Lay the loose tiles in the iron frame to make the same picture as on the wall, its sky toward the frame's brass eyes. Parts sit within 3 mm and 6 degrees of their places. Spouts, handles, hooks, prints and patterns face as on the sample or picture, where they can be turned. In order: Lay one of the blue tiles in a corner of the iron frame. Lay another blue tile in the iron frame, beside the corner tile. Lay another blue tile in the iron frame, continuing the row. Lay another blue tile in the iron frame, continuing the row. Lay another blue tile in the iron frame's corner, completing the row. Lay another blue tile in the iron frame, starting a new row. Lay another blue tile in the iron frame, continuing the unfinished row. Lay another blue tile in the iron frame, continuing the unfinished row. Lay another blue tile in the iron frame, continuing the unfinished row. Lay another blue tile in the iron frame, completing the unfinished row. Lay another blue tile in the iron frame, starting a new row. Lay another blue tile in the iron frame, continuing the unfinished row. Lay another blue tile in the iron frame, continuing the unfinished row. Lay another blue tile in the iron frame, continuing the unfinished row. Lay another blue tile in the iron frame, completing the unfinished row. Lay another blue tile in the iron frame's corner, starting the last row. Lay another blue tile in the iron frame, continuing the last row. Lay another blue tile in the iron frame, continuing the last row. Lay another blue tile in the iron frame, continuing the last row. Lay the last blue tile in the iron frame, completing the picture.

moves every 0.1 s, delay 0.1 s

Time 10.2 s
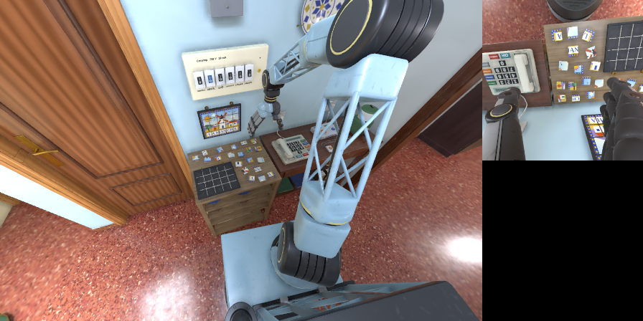C551 R534650428500600500402500482152t500408676i530590678m500590678r470590678e555518333

hold
Ri500503499r500503499
Ri500513494r500513494
Ri500520490r500520490
Ri500528482r500528482
Ri500522485r500522485
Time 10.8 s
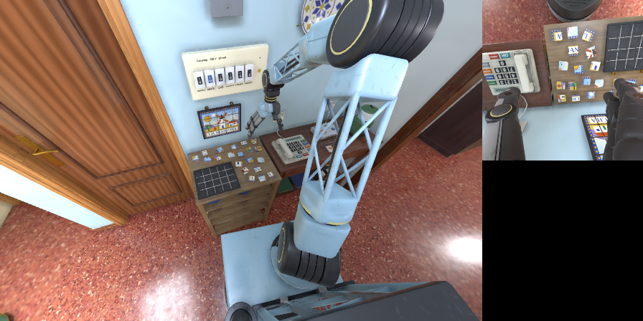C551 R534650428500600500402500482152t500408676i530609669m500590678r470609669e555518333

Ri500515489r500515489
Ri500508494r500508494
hold
hold
Rt500504500m500497500
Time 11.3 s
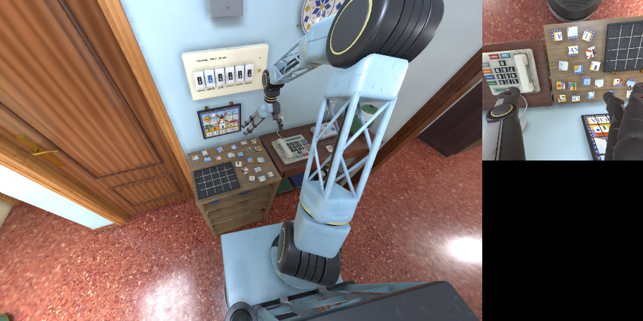C551 R534650428500600500402500482152t500407676i530624658m500590678r470624658e555518333

R499502500t500507500m500493500
R497504499500499500500t500510500m500490500
R495506499t500511500m500489500
R493508499500498500500t500510499m500490499
R493510499500498500500t500508499m500490499
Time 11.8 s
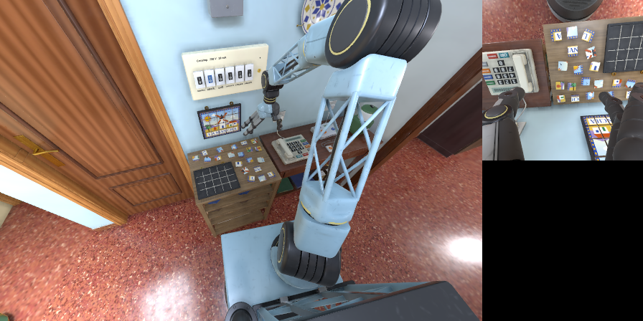C551 R533651428500600500402500481136t500419676i530624658m500578679r470624658e554518334

R492511499500498500500t500507499m500489499
R493511499500498500500t500506500m500489500
R492511499500498500500t500507500m500489500
R493511499500498500500t500507500m500489500
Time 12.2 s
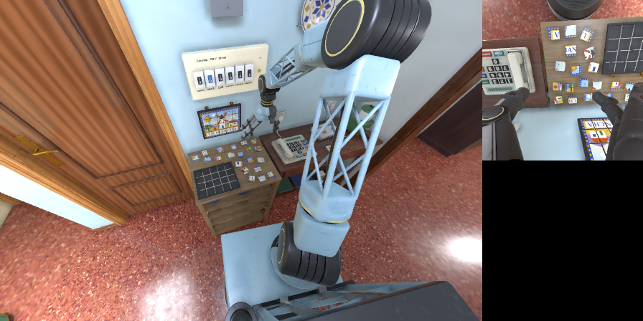C551 R530656427500600500402500478115t500427676i530624658m500565678r470624658e554520337

R492511499500498500500t500508500m500488500
R493511499500498500500t500509500m500488500
R493512499500498500500t500509500m500488500
R494512499500498500500t500509500m500488500
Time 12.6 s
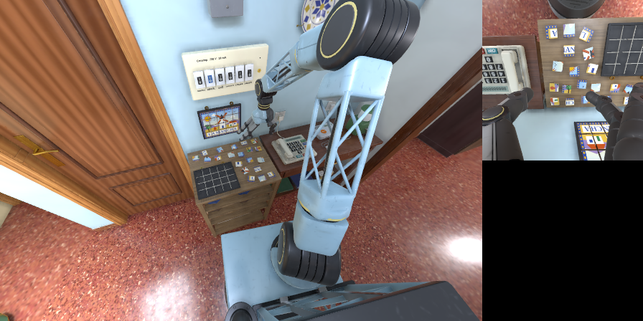C551 R527660427500600500403500475093t500435676i530624658m500551678r470624658e553521339

R493512499t500509500m500488500
R493511499501498500500t500509500m500488500
R493512499t500509500m500488500
R494512499500498500500t500510500m500488500
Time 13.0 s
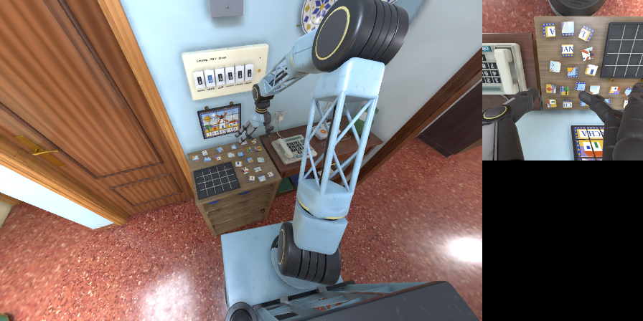C551 R524665427501600500404501473069t500445676i530624658m500538678r470624658e552523342

R494513499t500511500m500489500
R495513499500498501500t500512500m500496500
R494512499t500512500m500496500
R495512499500498500500t500512500
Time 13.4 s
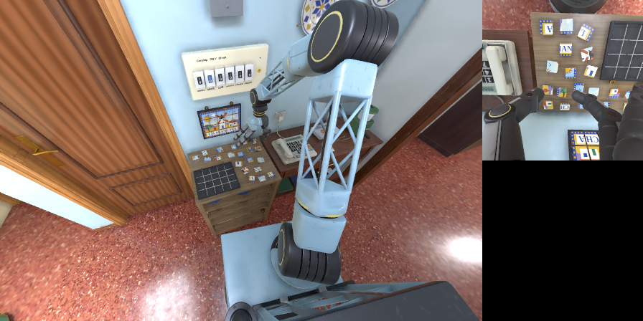C551 R522671426500600500404500470046t500458676i530624658m500527678r470624658e551525345

R494513499t500512500
R494513499500499500500m500500501
R495513499500499500500t500506498i500499500m500489497r500499500
R496513499500498500500t500501500i500501499m500499500r500501499
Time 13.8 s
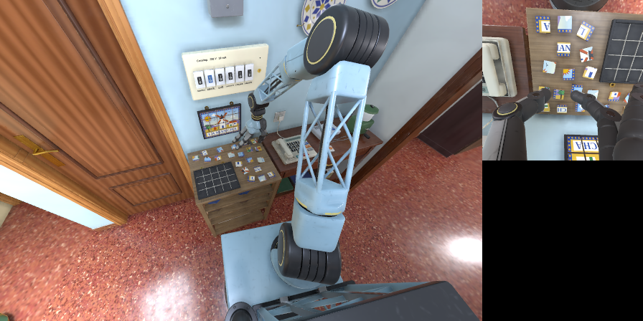C551 R520675426500600500405500469034t500469676i530624658m500525678r470624658e550528348

R495513499t500504500
R495513500t500505499i500503497m500496499r500503497
R495513500501499500500t500512496i500499501m500484494r500499501
R496514500t500501500i500503497m500502500r500503497
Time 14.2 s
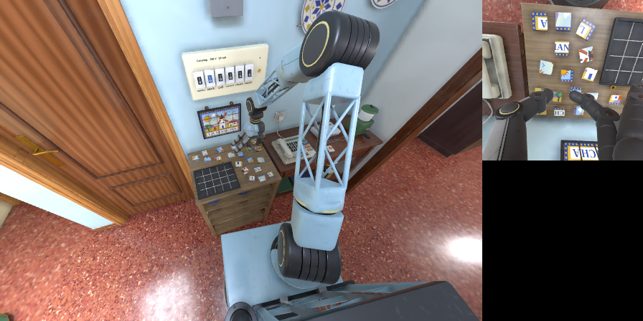C551 R518681426500600500405500467025t500473675i530621660m500520677r470621660e549530351

R496514499500499500500t500499501i500505496m500507502r500505496
R497514499500499500500
R496514500500498500500
R496514499i500501499r500501499
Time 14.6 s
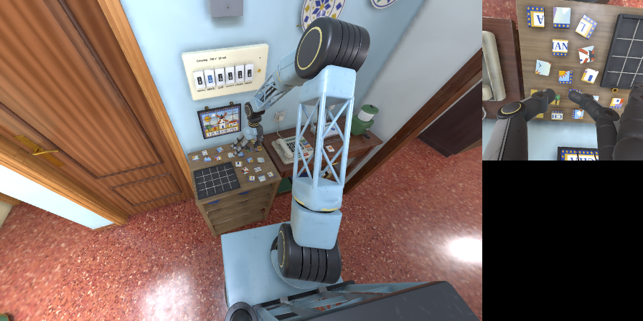C551 R516687426500600500406500466026t500474675i530624657m500523678r470624657e548533354

R496514499
R497514499500499500500
R497514500
R497515500
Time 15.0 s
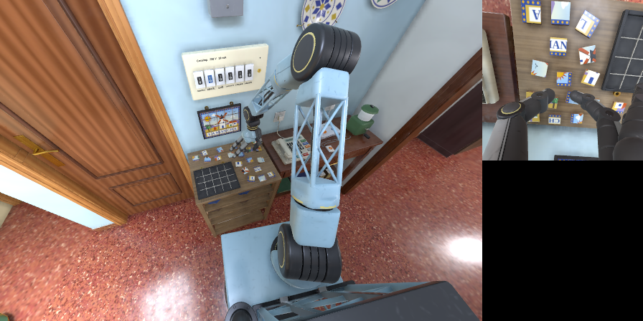C551 R515692425500600500407500464027t500474676i530625657m500524678r470625657e546536357

R497515500
R497515499500499500500
R497514499
R497515499
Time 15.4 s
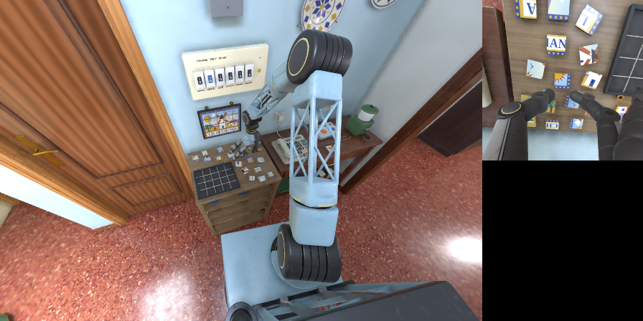C551 R513698425500600500407500463027t500474676i530625657m500524678r470625657e545540361

R498513500
R499510500
R499506500501499500500
R500504500
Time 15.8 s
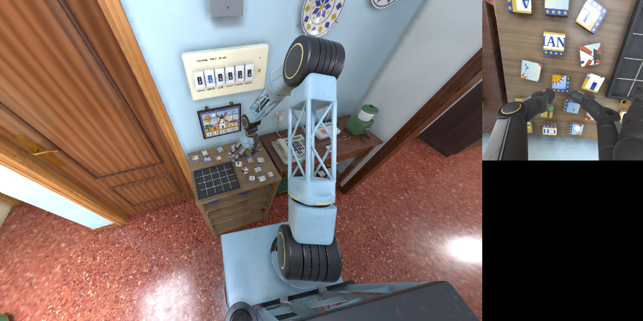C551 R513703425500600500407500463027t500474676i530625657m500524678r470625657e544542363

R500502500
hold
R500501500
hold
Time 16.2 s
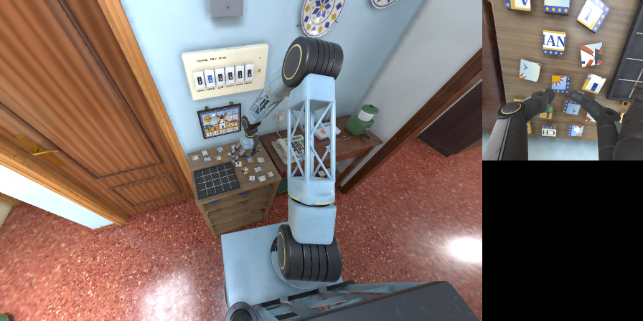C551 R512704425500600500407501462027t500474676i530625657m500524678r470625657e543542363

hold
hold
R501507500
R501516500500501501500
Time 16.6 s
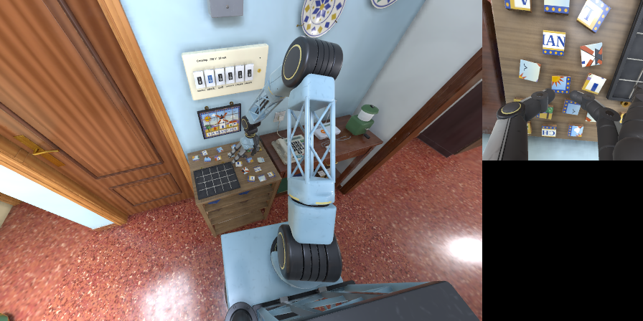C551 R513705425500600500407501462027t500474676i530625657m500524678r470625657e543543364

R501523501
R500523501
R500518500
R499512499500500500500t500501500m500499500
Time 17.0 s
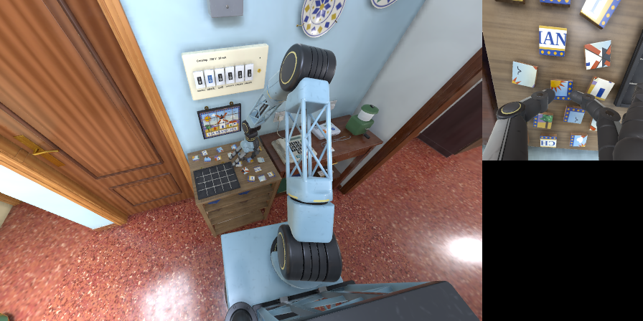C551 R513714426500600500407500463027t500474676i530625657m500524678r470625657e543548368

R500506499t500504500m500496500
hold
Rm500495500
Rt500504501
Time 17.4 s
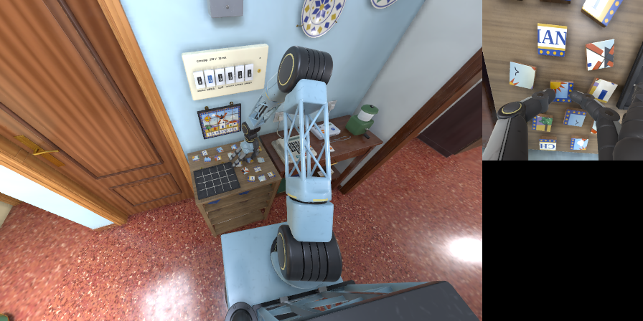C551 R513714426500600501407500463025t500475676i530625657m500523679r470625657e542549369

Rt500504500m500494499
Rt500505500m500494499
Rt500506500
hold
Rm500493499
Rt500506499m500497499
Rt500503499i500499501m500494498r500499501
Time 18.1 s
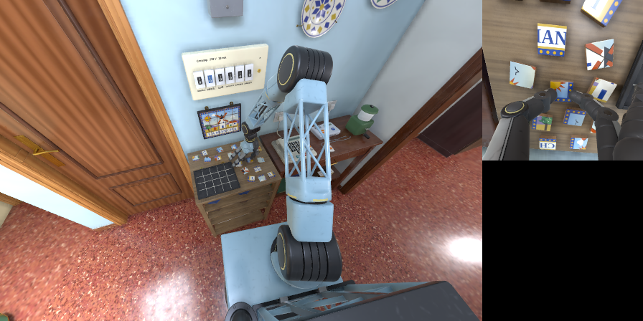C551 R513714426500600501407500463021t500478676i530625657m500522679r470625657e542548369

Rt500506497i500495504m500490496r500495504
Rt500508497i500493506m500486495r500493506
Ri500493506r500493506
Ri500492506r500492506
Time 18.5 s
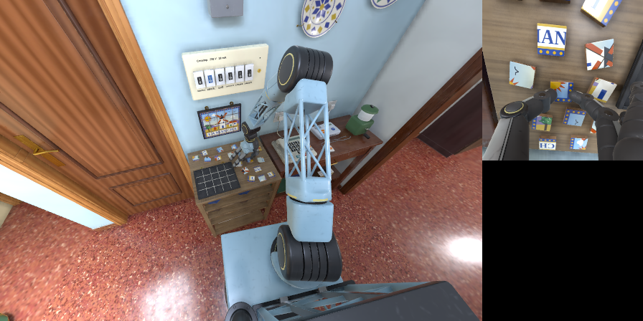C551 R513714426500600501407500463021t500478676i530619662m500522678r470619662e542549369

R500504499i500492506r500492506
R500503499i500492506r500492506
R500502499i500492505r500492505
R500498499i500492505r500492505
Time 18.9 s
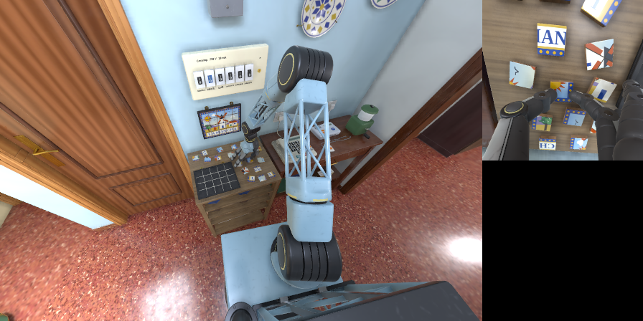C551 R513714426500600500407500463021t500478676i530610669m500522678r470610669e542548368

R499493499
R494484497i500493504r500493504
R485476494
R471476489500501500500
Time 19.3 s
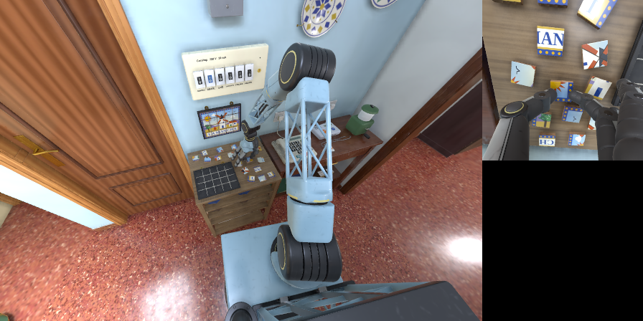C551 R510708424500600500407500463021t500477676i530602673m500522678r470602673e542545365

R459480485i500496502r500496502
R448487481
R440492479500501500500
R437497477
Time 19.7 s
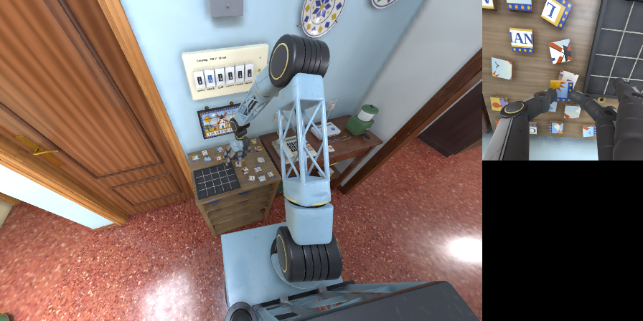C551 R491702418500600500407500465021t500477676i530598675m500522678r470598675e530540361

R436499477499501500500i500498501r500498501
R436499476499501500500
R436499477500501500500
R436500477500501500500
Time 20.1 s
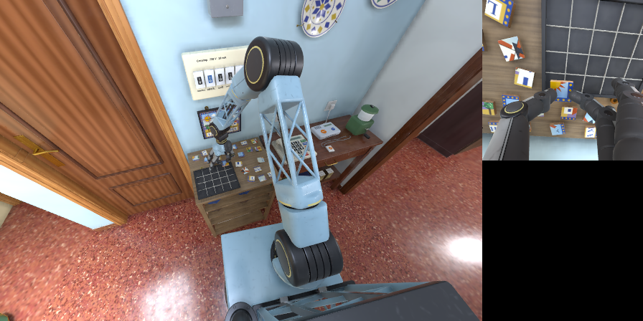C551 R465702408500600500406500466021t500477676i530597676m500522678r470597676e514541358

R437500477500501500500
R438502477500501501500
R440503478500501501500
R451507481500501501500
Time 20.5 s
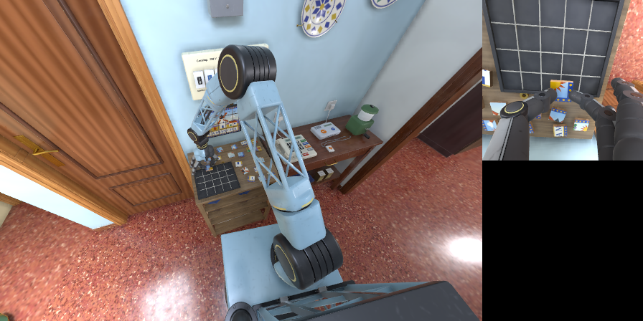C551 R440703400500600500405500468021t500477676i530597676m500522678r470597676e498544354

R463510486
R478511492
R488510496
R496507499
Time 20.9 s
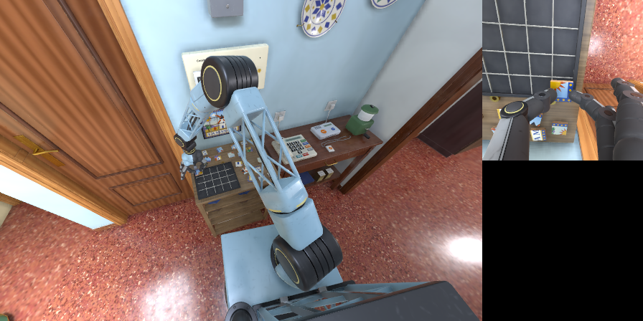C551 R429707396500600500405500468021t500477676i530597676m500522678r470597676e490549354

hold
hold
hold
hold
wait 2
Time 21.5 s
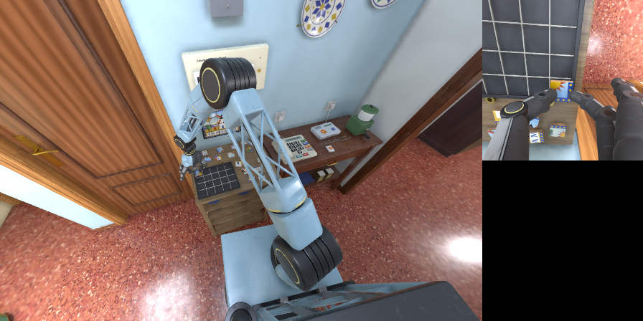C551 R429708396499600500405499468021t500477676i530597676m500522678r470597676e490549354

R501501502500501500500
R502503503
R502505502500501499500
R502507501
R500508500
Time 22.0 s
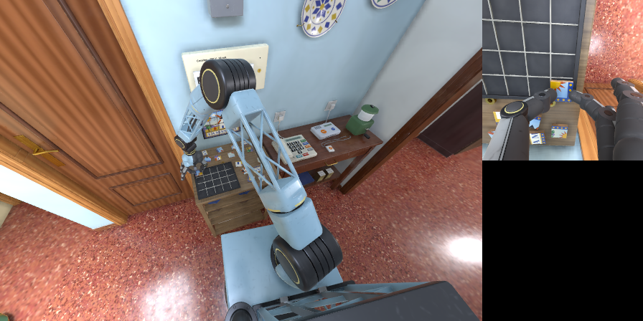C551 R429710397500600500405500469021t500477676i530597676m500522678r470597676e489550355

R500508500
R500505500t500506498i500507496m500490497r500507496
R500503500t500500499i500519488m500497499r500519488
Rt500497500i500521487m500502500r500521487
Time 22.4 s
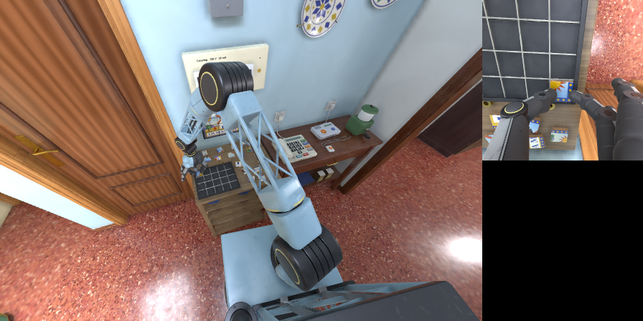C551 R429712397500600500405500469021t500477676i530603673m500522678r470603673e488552355

R500500500t500496500i500518488r500518488
R500496500t500496500i500513490m500503500r500513490
R501490500t500496500i500508493m500502500r500508493
R505484505t500498500
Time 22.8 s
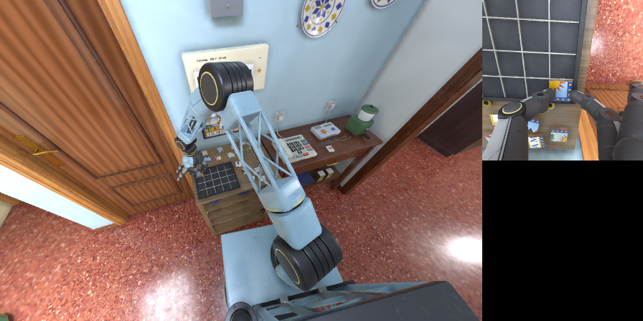C551 R429710397500600500405500469027t500474676i530623659m500524678r470623659e489551355

R511481511501500501500
R520483521501499501500
R528486529502499501500t500501500
R535491538502499501500
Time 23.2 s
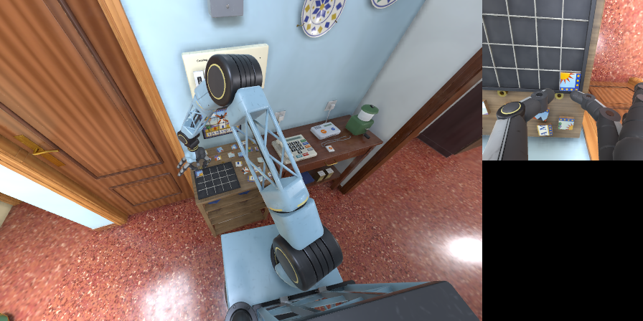C551 R436704404499600502405500468028t500473676i530625657m500525678r470625657e496547356

R540494544503499501500
R543496547503499501500
R544499546503499501500
R543500546503499501500
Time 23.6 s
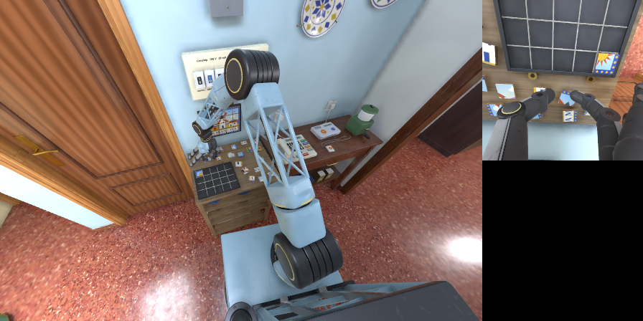C551 R453702422498600505406500467028t500474676i530625657m500525678r470625657e508547361

R543500546503499501500
R544500546503499501500
R544500546503499501500
R543502545503499501500
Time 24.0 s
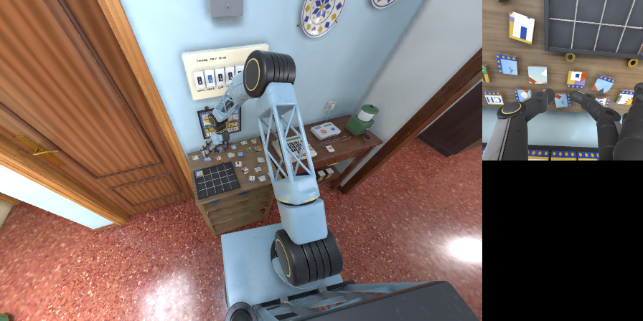C551 R470702440496600509406499465028t500474676i530625657m500525678r470625657e521551368

R540505543503500501500
R533508536503500500500
R525510526503499500500
R515511516
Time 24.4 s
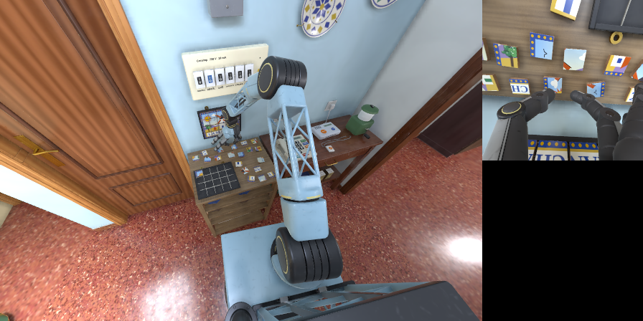C551 R484705455496599512407500465028t500474676i530625657m500525678r470625657e529557373

R508511509
R503508503
hold
R500500499
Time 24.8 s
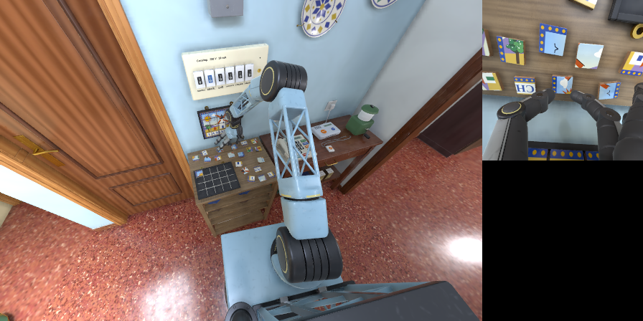C551 R486708457495599513407500464028t500474676i530625657m500525678r470625657e531560375

R500500500
hold
hold
hold
R499503500498500499500
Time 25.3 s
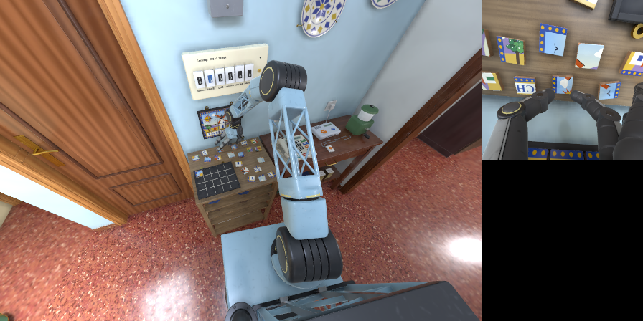C551 R486708457495599513407500464028t500474676i530625657m500525678r470625657e530560375

R499507500495500499500
R499512500495500499500
R500515500496500499500
R500512500
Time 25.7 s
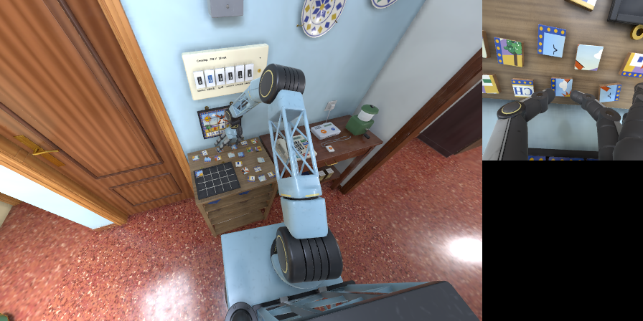C551 R486711457497600508407500464028t500474676i530625657m500525678r470625657e530565378

R500509500t500501500m500498500
R500505500t500505500m500495500
hold
Rm500494500
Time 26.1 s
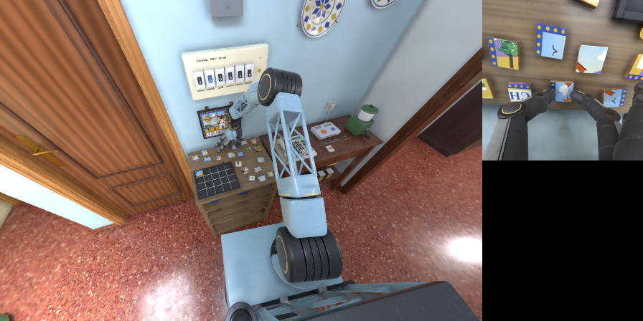C551 R486714457497600507407500464026t500475676i530625657m500524679r470625657e529566379

Rt500505500m500493499
Rt500506500
Rm500492499
R500504500t500501500m500496499
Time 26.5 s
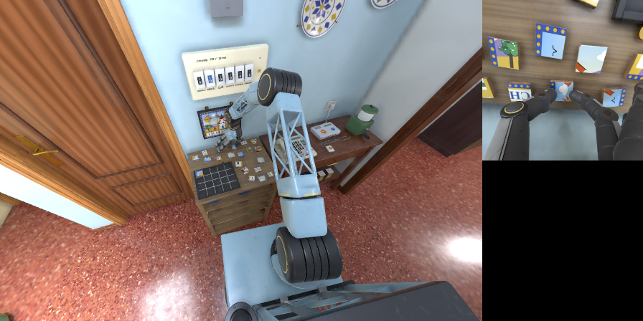C551 R486714457497600507407500464021t500478677i530625657m500522679r470625657e529566379

Rt500504498i500498502m500492497r500498502
Rt500507497i500493506m500487495r500493506
Rt500508497m500485495
Ri500492506r500492506
R500503500i500492506r500492506
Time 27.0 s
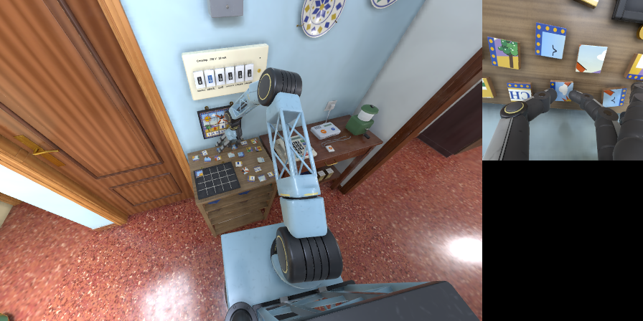C551 R486714457497600507407500464021t500477676i530619662m500522679r470619662e530566379

R500502500i500492506r500492506
R500501499i500492505r500492505
R500497499i500492505r500492505
R499493499500499500500i500492505r500492505
